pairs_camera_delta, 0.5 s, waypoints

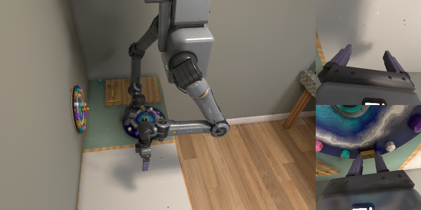R -211 108 1562, -44 67 60, 14 71 -69, 37. L -75 291 1203, -9 82 56, 23 56 -79, 94. Base. Camera 1233, 3 -70 -71

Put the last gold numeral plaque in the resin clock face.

R: position x=+0 y=+4 z=+5 rotation rx=-0.2 ry=+0.0 rz=+0.0 grip=-10 | L: position x=+0 y=+0 z=-1 | base forward=+0 left=+0 turn_left=+0.0
